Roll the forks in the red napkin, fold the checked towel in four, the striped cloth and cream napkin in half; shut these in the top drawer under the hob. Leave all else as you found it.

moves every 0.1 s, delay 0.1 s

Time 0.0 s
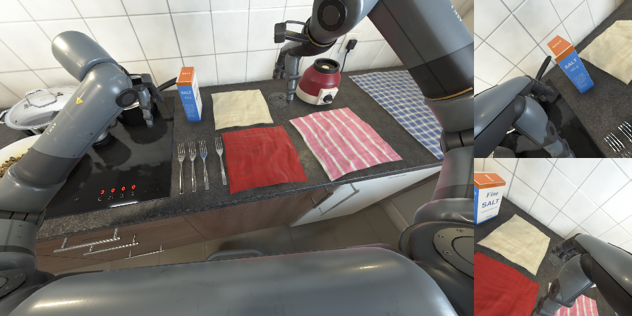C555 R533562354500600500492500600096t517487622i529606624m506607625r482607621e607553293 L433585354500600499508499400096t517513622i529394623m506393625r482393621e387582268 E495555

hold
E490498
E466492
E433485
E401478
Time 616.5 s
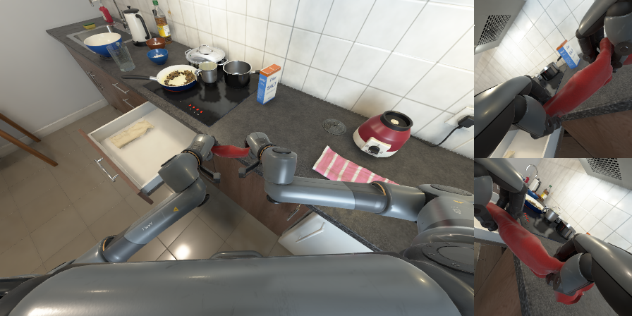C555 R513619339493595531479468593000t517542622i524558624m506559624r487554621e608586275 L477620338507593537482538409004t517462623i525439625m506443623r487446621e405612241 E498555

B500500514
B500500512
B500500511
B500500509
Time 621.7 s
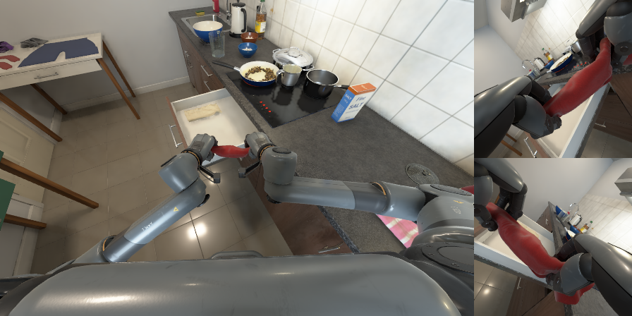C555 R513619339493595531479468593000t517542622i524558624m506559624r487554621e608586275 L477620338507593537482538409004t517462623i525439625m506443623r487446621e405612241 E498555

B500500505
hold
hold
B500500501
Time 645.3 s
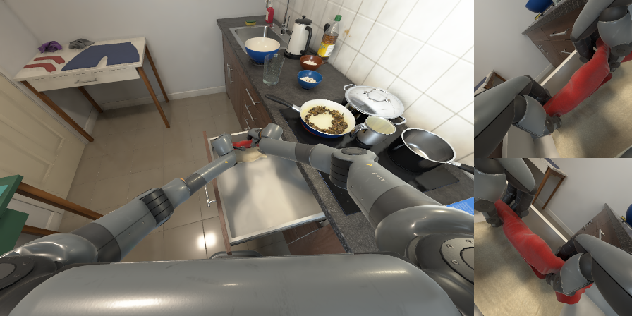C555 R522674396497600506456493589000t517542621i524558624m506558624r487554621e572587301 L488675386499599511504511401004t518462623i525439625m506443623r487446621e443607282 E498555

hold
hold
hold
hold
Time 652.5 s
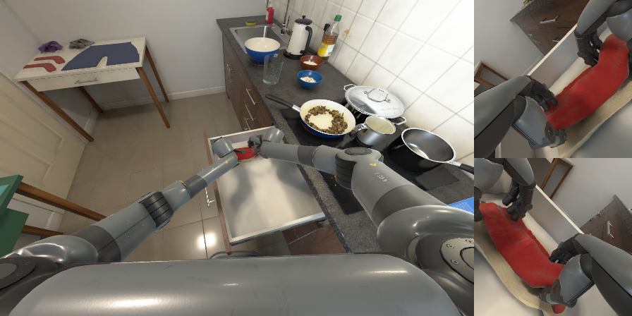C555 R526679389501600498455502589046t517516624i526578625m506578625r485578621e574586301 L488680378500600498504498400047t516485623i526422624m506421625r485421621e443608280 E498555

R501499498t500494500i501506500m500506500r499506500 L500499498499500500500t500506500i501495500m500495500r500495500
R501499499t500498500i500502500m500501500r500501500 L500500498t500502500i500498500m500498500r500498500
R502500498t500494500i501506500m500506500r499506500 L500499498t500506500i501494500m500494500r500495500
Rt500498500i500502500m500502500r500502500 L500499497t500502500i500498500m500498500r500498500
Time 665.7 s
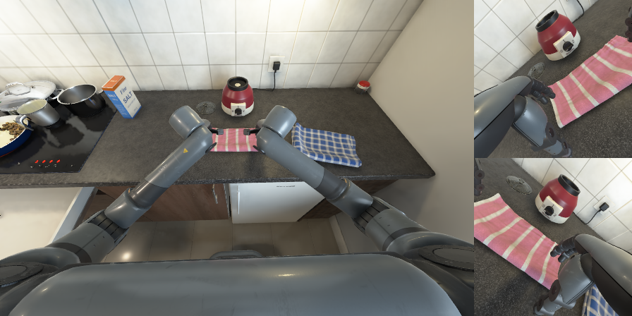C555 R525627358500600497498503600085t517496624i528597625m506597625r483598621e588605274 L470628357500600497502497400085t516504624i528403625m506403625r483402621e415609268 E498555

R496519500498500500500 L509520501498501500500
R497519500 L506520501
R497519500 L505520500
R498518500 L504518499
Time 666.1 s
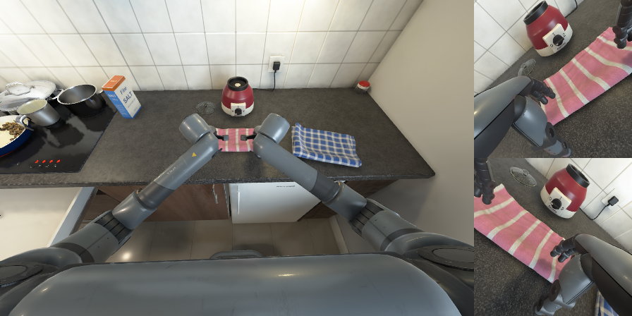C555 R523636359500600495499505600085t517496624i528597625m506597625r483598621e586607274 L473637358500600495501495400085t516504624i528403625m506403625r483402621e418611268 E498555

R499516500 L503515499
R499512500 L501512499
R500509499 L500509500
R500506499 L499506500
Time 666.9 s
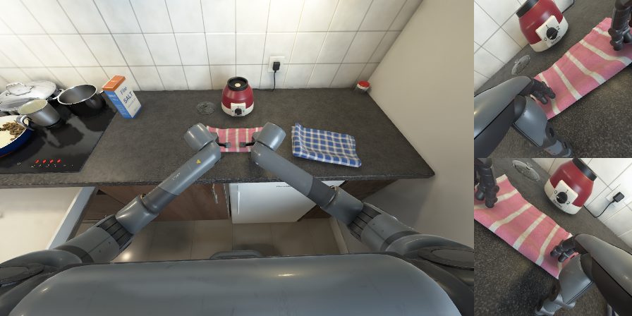C555 R523643359500600496499504600085t517496624i528597625m506598625r483598621e585608272 L474644358500600496501496400085t516504624i528403625m506403624r483402621e419612266 E498555

R500503496 L500502496
R500503491 L500502492
R500503488m500499500 L500502488
R501503486 L500502486
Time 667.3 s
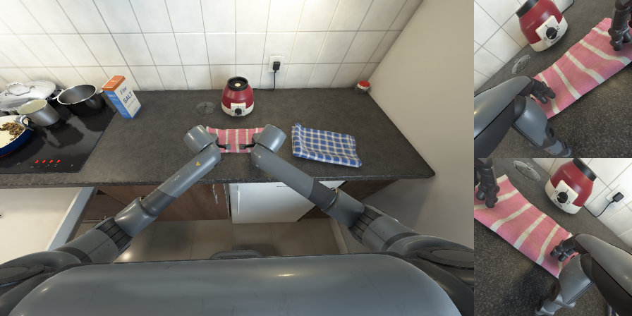C555 R523643357500600496499504600086t517496624i528597625m506599624r483598621e586609270 L474644355500600496501496400085t516504624i528403625m506401624r483402621e418613264 E498555

R501502482 L500502483
R501502478m500497501e508501488 L500502479e493502487
R501502473e509501485 L500502474m500502501e492502484
R501502470m500497501e509502482 L500502471e493503481
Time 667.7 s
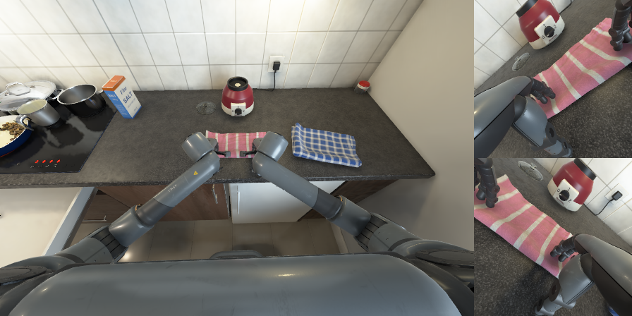C555 R523643348500600496499504600086t517496624i528597625m506599624r483598621e588610266 L474644347500600496501496400085t516504624i528403625m506401624r483402621e416614259 E498555

R501502469 L501502470m500503501e494503480
R501502469m500497501 L501503470
R501502473498501500500m500497500 L500503473m500504500
R501503477499501500500 L500503477499500500500
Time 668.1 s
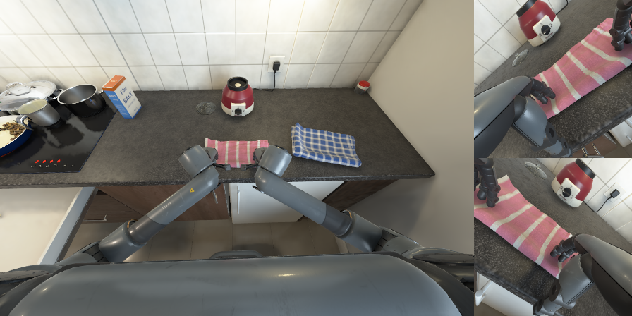C555 R523643335500600496499504600085t517496624i528597625m506598625r483598621e592611256 L474644334500600496501496400085t516504624i528403625m506402625r483402621e412615249 E498555

R501505481505500500500m500497500 L499505482504500500500
R501506484511500500500 L499507485510499500500
R500508486513500500500 L500509485513499500500
R500509487514500500500t500502500i500499500r500499500 L500510486514500501500t501499500i500501500r500502500
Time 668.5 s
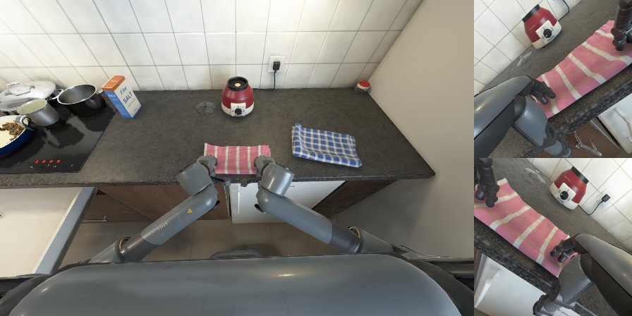C555 R523644328500600508499492600085t517496624i528597625m506597624r483598621e595611248 L474645328500600507501507400085t516504624i528403625m506403624r483402621e410615241 E498555

R501510487515501501500t500505501r501494500 L499510487515500501500r500501500
R501510486516501501500t500501500r500499500 L499510486516500500500t500498500i500502500m500503500r500502500e491494471
R501510486517500500500t500503500i500499500r500496500 L500510486517500500500t500495501i500503501r501506500e492493473
R501510486517500500500t500511501i500494501m500495500r500497500 L500510486517500500500t500498500i500503500r500501500
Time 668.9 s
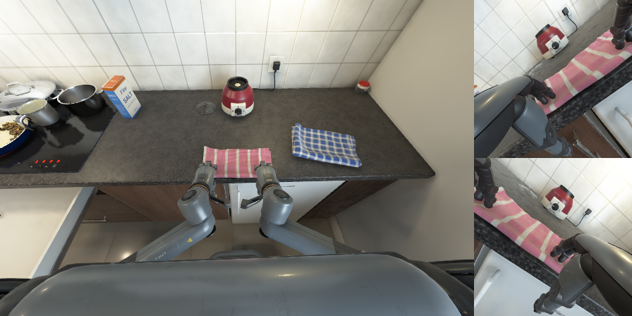C555 R523647324500595531499469595082t517499624i528597625m506597624r483595621e598609236 L474648323499595531501531405082t517502624i528404625m506403624r483404621e407613228 E498555

R500509488516500500500t500501500i500497500m500497500r500499500 L500509488515500500500t500495500i500503500r500505500
R500508490515500501500t500507500i500495500m500497500r500498500e503496490 L500508489514500500500t500488501i499508501m500504501
R500508492514500501500t500496499i500500499r500501500 L500508491515500500500t500501500i500501500m500501500r500501500
R500508494513500500500t500500499i500498500m500498500r500498500 L500508493514500500500t500492500i499507500m500504500r500503500
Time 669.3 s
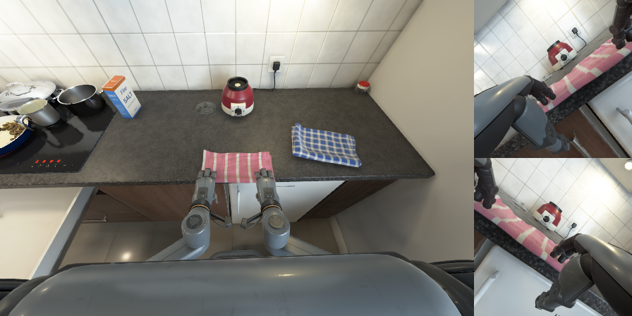C555 R523650320500585553499447585072t517505624i528594625m506594624r483592621e599608229 L474651319499585553501553415071t517494624i528407625m506406625r483409621e405611219 E498555

R500505496508500500500t499496499r500501500 L500506495508500500500t500505499i500501500m500502500r500498500
Lt500504499
Rt500498500i500497500m500497500 Li500501500
R500501501500500500500
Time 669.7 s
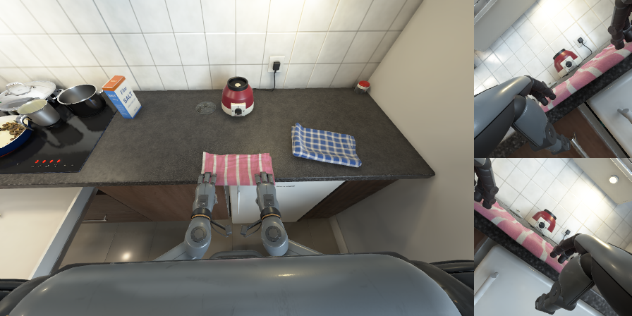C555 R523652318500579562499438579076t517502623i528594625m506594624r483592621e599608228 L474652318499578562501562422074t517497624i528406625m506406625r483408621e404610218 E498555

Li500502500
Ri500497500 Lm500503500
R500501500500500500500t500502500i500496500m500496500r500498500 L500501501500500500500t500498500i500504500m500504500r500502500
R500499501502500500500t500505500m500498500r501494500 L500500502502500500500t500496500m500501500r500505500
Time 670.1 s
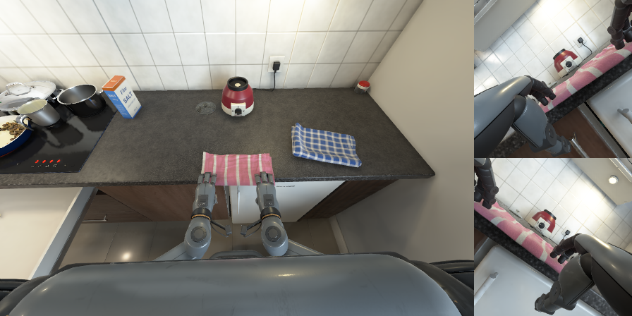C555 R523651319500578562499438578076t517501624i528593624m506593624r483593621e599608228 L474652318499578562501562422075t517499623i528407624m506406624r483408621e404610218 E498555

R500497503505500500500t500502500i500496500m500498500r500499500 L500498502505501500500t500490501i500506501m500503500r500505500
R500496504507500500500t500503500i500496500m500499500r500495500 L500496503506501500500t500498500i500503500m500504500r500502500
R500495504507500501500t500509500i499493500m500496500r500495500 L500495504507500500500t500495500i500505500m500502500r500504500
R500496504507500501500t500503500i500497500m500495500r500497500 L499497505507500500500t500501500i500501500m500502500r500502500
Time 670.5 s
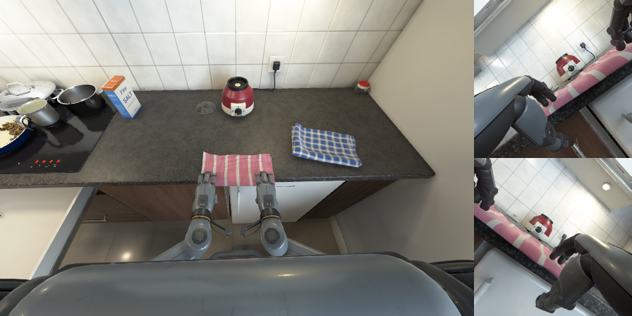C555 R523650320500573568499432573068t517505624i527588624m506591624r484588621e599608228 L475651319499574568500568426065t517493624i527412625m506410624r484412621e404610219 E498555

R500498505506500500500t500505500i500496500m500498500r500495500 L500499505506500500500t500498500i500504500m500505500r500504500
R500500506506500500500t500501500i500499500m500498500r500499500 L500499506506500500500r500502500
R500500507506500500500t500503500i500497500m500495500r500497500 L500499507506500500500t500497500i500505500m500505500r500504500
R500500507506500500500 L500500507506500500500t500499500i500501500m500501500
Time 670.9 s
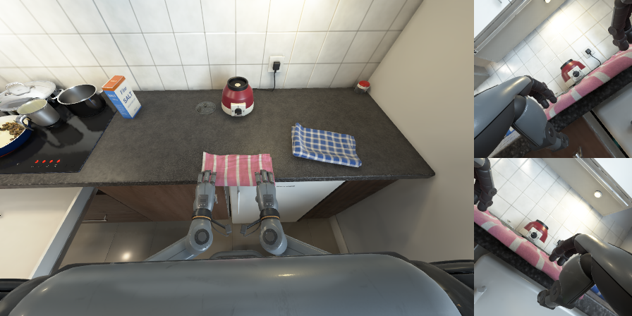C555 R523649323499566575500425566058t517511624i527583624m506586624r484583621e599609231 L474650322499566575500575434058t517491624i527417625m506415625r484416621e404611222 E498555

R500500506507500500500t500504500i500496500m500495500r500496500 L500500506506500500500t500494500i500504500m500502500r500504500
R500500506507500500500m500495500 L500499506507500500500t500499500i500502500m500502500r500502500
R500499505506500500500t500504500i500497500m500499500r500495500 L500499506506500500500t500496500i500505500m500505500r500505500
R500498503t500501500m500499500r500498500 L500499503503500500500t500496500i500504500m500505500
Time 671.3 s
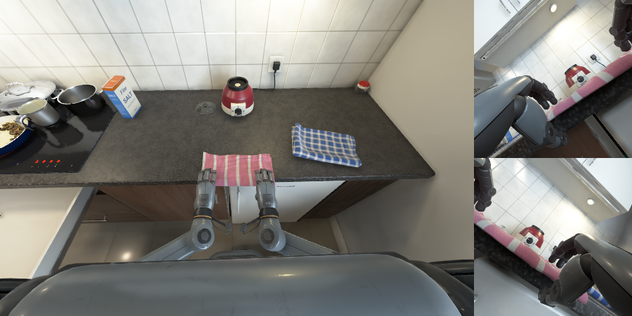C555 R523649326500558582500418558049t517514624i527579624m506580624r485579621e597610234 L474649325499558581500581442052t517488624i527420625m506418625r484420621e404612226 E498555

R500498500t500504500i500495500m500495500r500495500 L499498500i500505500m500505500r500505500
R500498498m500495500 L499498498t500496500i500504500m500505500
R500498498t500504500i500496500m500495500r500494500 L500498498t500496500i500505500m500505500r500505500
R500497498t500504500i500496500m500496500 L500497498t500496500i500504500m500505500
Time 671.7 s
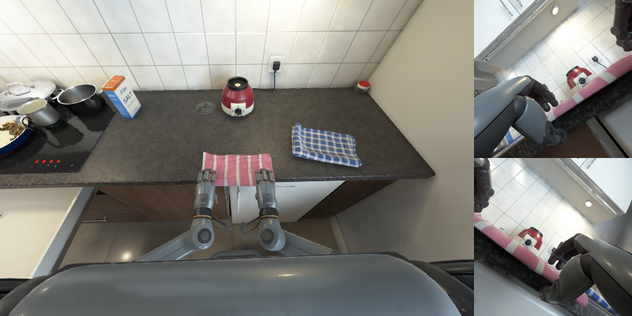C555 R523648325500557582500418557042t517518624i526575624m506576624r485575621e598610234 L474649325499558582500582442042t517483624i526425625m506424625r485425621e404611226 E498555

Rt500504500i500496500m500496500r500495500 L500497498t500495500i500505500m500505500r500505500
R500498499t500504500i500496500m500496500 L500497499t500495500m500505500
R500497498t500504500i500496500m500496500r500496500 L500498499t500495500i500505500m500505500r500504500
R500497498t499504500i500496500m500496500 L500498498t500495500m500504500r500503500
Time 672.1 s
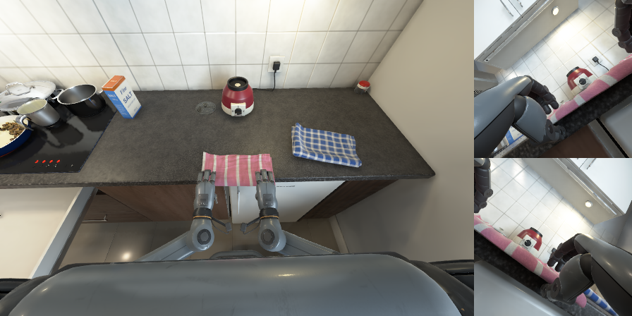C555 R523647325499557582500418557033t517522624i526571624m506571624r485569621e598609234 L474647324499558582500582442031t517478624i526430625m506430625r485430621e404611225 E498555

R500498498t499505500i500496500m500496500r500496500 L500498498t500495499m500501500r500505500
R500498498t500505500i500496500m500496500 L500497499t501488497i500506499m500503499
R500497499t500505500i500496500m500496500r500495500 L500497499t500496500i500505500m500505500r500504500
R500497499t500505500i500496500m500496500 L500498498r500503500
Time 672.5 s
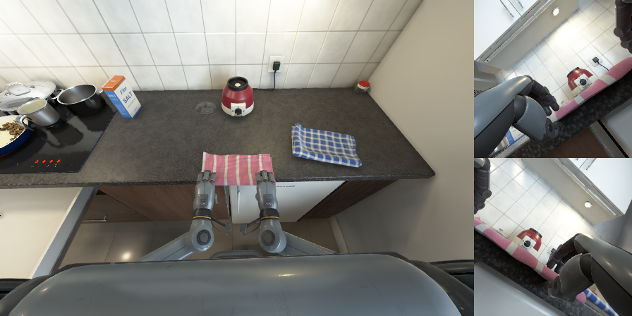C555 R523646324500558582499418558022t517527624i525566624m506566624r486565621e598609233 L474646323499558582500582442018t518469622i525436624m506434624r486435621e404611224 E498555

R500498499t500503499i500499500m500499500r500496500 L500498498t499506501i500503500m500504500r500504500
R500498498t501510497i500496499m500498499r500496500 L500498498t499500500i500501500m500501500r500505500
R500498498t500504500i500496500m500496500r500496500 L500498499t500493498i500504499m500501499r500505500
R500498498 L500498499t500495500i500504500m500504500
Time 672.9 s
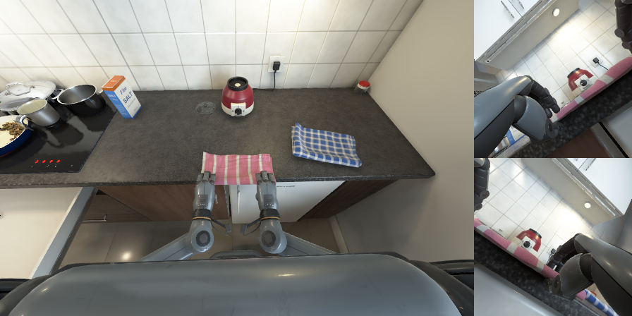C555 R523645323499558582500418558011t517535622i525562624m506563624r486560621e599609232 L474645322499558582500582442016t517471623i525439624m506438624r486440621e403610224 E498555

Ri500497501m500497501r500495499 L500499498t500496500r500504500
R500499499t500503500i500496500m500496500r501494499 L500499498t500498501i500503501m500504501r501506500
R500498499t500504500i500495500m500495500 L500498499t500497500i500504500m500504500
Rt500504500i500495500m500495500r500495500 Lt500496500i500505500m500505500r501506499
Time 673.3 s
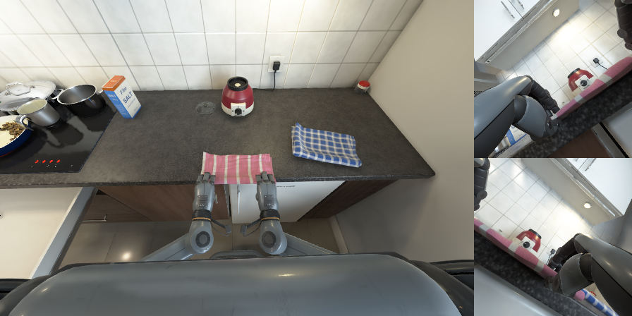C555 R523644323499558582499418558005t517536623i524557625m506558624r487554621e599608232 L474645322499558582500582442006t517466623i524443625m506442625r487446622e403610223 E498555

Rt500504500i500495500m500495500r500496500 Lt500496500i499506500m500505500r500506499
Rt500504500i499495500m500495500r500496500 Lt500496500i500505500m500505500
Rt500505500i499494499m500495500r500496500 Lt500496500i499506499m500505500r500502500
Rt500507499i499493498m500494499 Lt500494500m500506500
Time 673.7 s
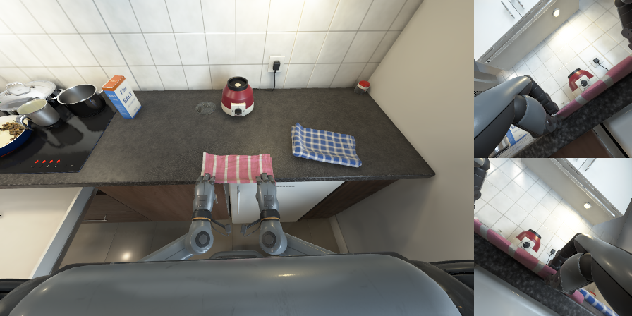C555 R523644323499558582499418558000t517538624i524554626m506553625r487549621e599608232 L474644322499558582500582442000t517463624i524448625m506448625r487452621e403610223 E498555

Rt500507498m500497499 Lt500496499i500503499m500503499
Rt502516494i499489496m500494497 Lt501488496i499508497m500504498
Rt503524491i499485495m500492496 Lt502480493i499513495m500506496
Rt503526490i499484494 Lt503475490i499516493m500508496
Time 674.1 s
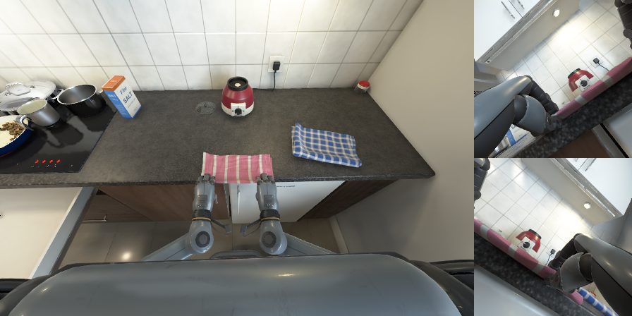C555 R523644323499557582499418557000t517538625i524552625m506552626r487547621e599608232 L474644322499558582500582442000t517463624i524449625m506449625r487452621e403610223 E498555

Rm500492496
hold
hold
R501492500499500500500 L500492500499500500500
